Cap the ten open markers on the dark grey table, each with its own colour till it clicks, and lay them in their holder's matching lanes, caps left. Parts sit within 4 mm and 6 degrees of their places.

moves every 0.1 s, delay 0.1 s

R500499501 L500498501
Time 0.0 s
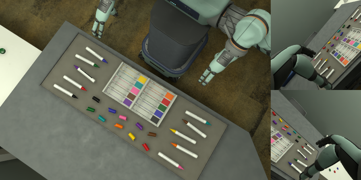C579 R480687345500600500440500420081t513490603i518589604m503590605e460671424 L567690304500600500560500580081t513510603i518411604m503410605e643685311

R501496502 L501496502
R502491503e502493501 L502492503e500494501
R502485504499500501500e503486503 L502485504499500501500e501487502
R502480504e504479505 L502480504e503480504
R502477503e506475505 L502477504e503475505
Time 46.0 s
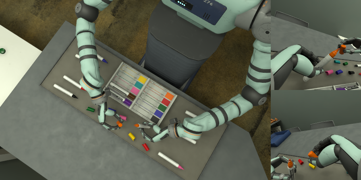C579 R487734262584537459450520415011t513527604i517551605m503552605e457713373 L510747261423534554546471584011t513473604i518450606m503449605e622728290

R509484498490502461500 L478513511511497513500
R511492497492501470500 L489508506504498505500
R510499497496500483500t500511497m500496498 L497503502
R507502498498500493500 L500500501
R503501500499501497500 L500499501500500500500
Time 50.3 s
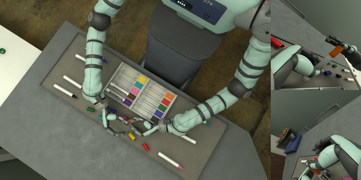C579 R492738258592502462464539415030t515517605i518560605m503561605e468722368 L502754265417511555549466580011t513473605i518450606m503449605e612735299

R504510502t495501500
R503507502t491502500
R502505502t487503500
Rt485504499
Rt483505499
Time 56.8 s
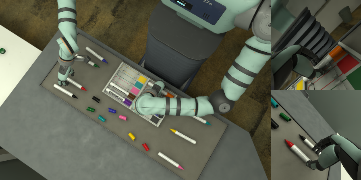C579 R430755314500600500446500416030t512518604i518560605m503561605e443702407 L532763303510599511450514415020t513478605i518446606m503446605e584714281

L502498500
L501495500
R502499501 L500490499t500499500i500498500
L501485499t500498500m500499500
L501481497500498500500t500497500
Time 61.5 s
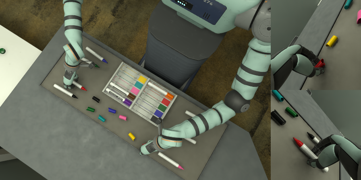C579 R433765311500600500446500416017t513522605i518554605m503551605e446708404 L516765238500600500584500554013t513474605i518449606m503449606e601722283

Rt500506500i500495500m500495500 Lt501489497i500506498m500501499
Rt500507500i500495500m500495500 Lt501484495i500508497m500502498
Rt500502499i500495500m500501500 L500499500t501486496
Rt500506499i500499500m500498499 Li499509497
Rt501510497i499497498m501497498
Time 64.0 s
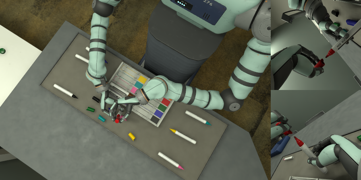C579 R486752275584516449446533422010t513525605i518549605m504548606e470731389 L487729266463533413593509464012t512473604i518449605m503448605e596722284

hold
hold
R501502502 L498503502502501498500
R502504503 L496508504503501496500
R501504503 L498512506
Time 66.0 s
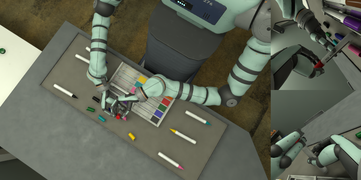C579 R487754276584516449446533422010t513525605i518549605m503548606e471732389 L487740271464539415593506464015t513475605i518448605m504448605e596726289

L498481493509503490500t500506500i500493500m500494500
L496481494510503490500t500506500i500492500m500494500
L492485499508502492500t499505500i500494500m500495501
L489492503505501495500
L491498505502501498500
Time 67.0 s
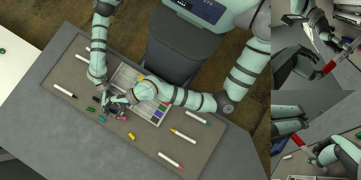C579 R487754276584516449447533422010t513525605i518549605m503548606e471732389 L481736271468557424591496459030t511482604i518440605m504440605e587715281

L502510505t504500500
L501507503t510499501
L501505502t514497501
Lt517496501
Lt520495501
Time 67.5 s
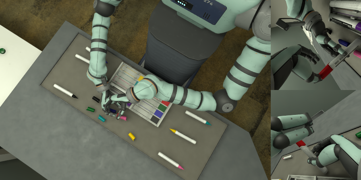C579 R487754276584516449446533422010t513525605i518549605m503548606e471732389 L481739273468557424591495459033t501485603i518440605m504440605e587717282

Lt522494501
Lt524493500
Lt525493500
L501501501t527492499
Rt499514496m500493496 L499489496t528492499
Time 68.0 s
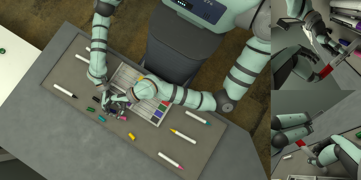C579 R487754276584516449446533422010t513525605i518549605m503548606e471732389 L481738273468557424591495458032t504484604i518440605m504440605e587716282

L500476490502500500500t527491498
L511473490502500499500e507482483
R501498500i499494498 L525475492503502496500e518481480
R503493501501499499500 L541484489507508488500t491504502
R507487503502497500500 L553494486510513480500t486506503
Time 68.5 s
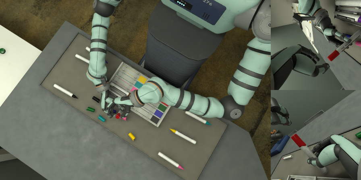C579 R486754276585516449447533422010t512525605i518548605m503548605e471732389 L488727268469562428589491455023t531476602i518440605m504440606e590709275

R517481507505495505500 L558502484512518477500t486506502
R528479513508492512500 L557508483514522477500t489503500e537464481
R537484518511489523500 L556512483514525477500e530474489
R541489519512488532500 L555516483513528478500e521482494
R542494518512488537500 L553518483513532480500e511489497
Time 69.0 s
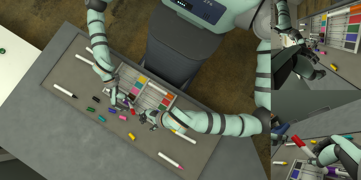C579 R498747281585537462450533420010t512525605i517548605m503548605e463726390 L516732261476584451561474425030t514482604i518440605m504440606e611691263

R543499518511489540500 L552521484513535481500
R543503518510490541500 L551524485513538481500
R542507518510491541500 L549526485512539482500
R537511516511493541500 L542527487511538484500
R531513512511494538500 L533526490511536486500
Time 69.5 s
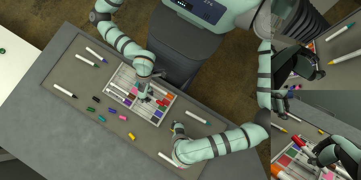C579 R519750291540591488448512416010t512525605i517548605m503548605e468725373 L544745253487598485491484402030t513482604i518440605m504440606e611688262

R520511507508496528500 L521520494508526490500
R510508504505498517500 L510513498503514494500
R504504503 L504507501501506497500
R501501503501500502500
R500499502
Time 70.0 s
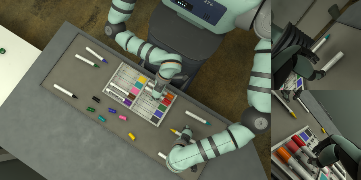C579 R527756295498600501450500413010t512525605i517548605m503548605e483728362 L555755249499600501452500412030t513482604i518440605m504440606e602691263

L500498501499500499500
hold
hold
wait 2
R499499502 L499499502
hold
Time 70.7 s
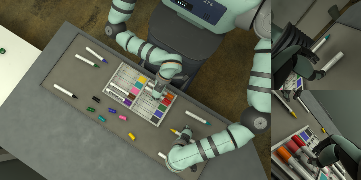C579 R527756295497600502450500414010t512525605i517548605m503548605e484728362 L555755249500600500452500412030t513482604i518440605m504440606e601691263

L499498502
hold
hold
hold
R499504501499499499500
R498510501499499498500
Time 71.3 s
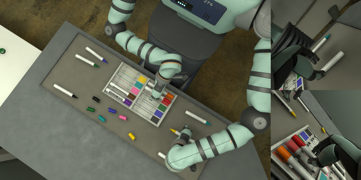C579 R527756295497600502450500414010t512525605i517548605m503548605e484728362 L555755250500600500452500412030t513482604i518440605m504440606e601691263

R498512501499499498500
R499512501498500498500t499515496i500493498m501494498
R500509501
R500505501
R500502501
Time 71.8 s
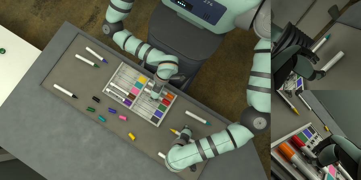C579 R527763295500600499451500413010t512525605i517549605m503548606e481727363 L555755250500600500452500412030t513482604i518440605m504440606e601691263

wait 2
Rt499507498i500496499m500497499
Rt500499500i500499500m500499500
Ri500501500m500501500
Rt500499500i500502500m500502500
Rt500498500i500503500m500503500
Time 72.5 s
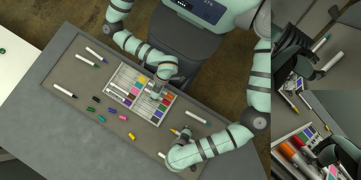C579 R527764295500600499450500413013t512523605i518549606m503548606e481727363 L555755250500600500452500412030t513482604i518440605m504440606e601691263

Rt500497500i500503500m500503500
Rt500496500i500505500m500506500
R500498501t501498499
Ri500502500
Rt501502499m500501499
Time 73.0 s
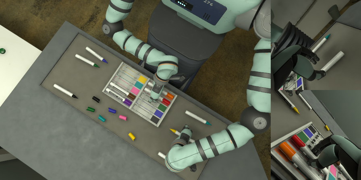C579 R527764295500600499451500413021t512521605i518554606m503554606e481727363 L555755250500600500452500412030t513482604i518440605m504440606e601691263

R500497502
R500495502t500502500
R500490502t500502500
R501484503
R497478497e500496494
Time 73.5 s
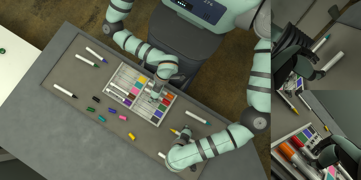C579 R527762295500600499451500413020t513523604i518555606m503555605e481728363 L555755250500600500452500412030t513482604i518440605m504440606e601691263

R490471486500501500500e498490487
R480473472500505500500e498485480
R470481456500509500500e497478474
R463490446500511500500e498473470
R460497443500513500500e502471469 L501498501
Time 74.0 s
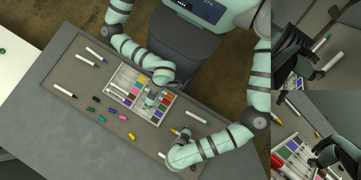C579 R518750283500600500444500417019t513524604i518555606m503555605e480721355 L555755250500600500452500412030t513482604i518440605m504440606e601691263

R462503446499513501500e507472470
R467508453498512501500e512474473
R475510466498510501500e514480479
R485510480498506501500
R492507491498503500500
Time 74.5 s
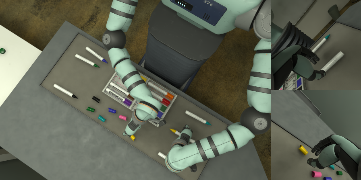C579 R500753256500600501427501432019t513524604i518555606m503555605e485707340 L555755250500600500452500412030t513482604i518440605m504440606e601690263

hold
hold
hold
R501506498t500495500i500505499m500504500 L504505501t500499500i500501500
R503514494500499500500 L508513500
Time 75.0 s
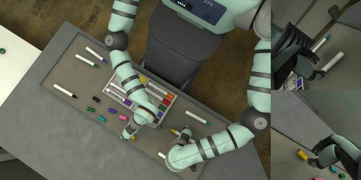C579 R498755253500600500425500434019t513524604i518555606m503555605e487706339 L555755250500600500452500412030t513482604i518440605m504440606e601690263

R504517494t500496500i500504500 L508517500
R502517497 L505517500
R501513500 L502513501
R500508502 L501508502
R499503502
